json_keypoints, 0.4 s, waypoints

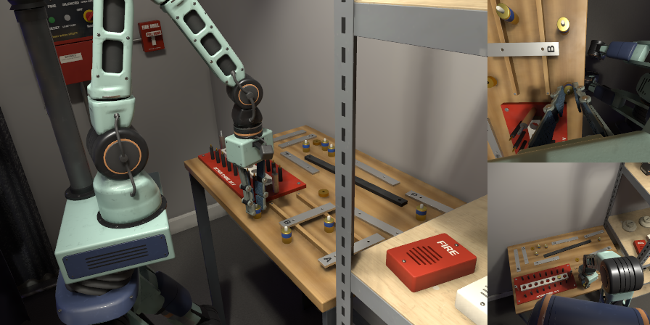R 309 18 38, 0 0 -100, -89 -45 0, 21. Base. Camera 109 -840 577, 19 88 -44, 96 -25 -10
{"arm": {"points": [309.4, 18.2, 157.6, 327.7, 27.5, 37.5, 290.7, 9.0, 37.6]}, "base": [0.0, 0.0, 0.000]}

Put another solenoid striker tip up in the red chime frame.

{"arm": {"points": [309.3, 18.2, 159.6, 323.7, 25.5, 39.5, 294.6, 10.9, 39.6]}}
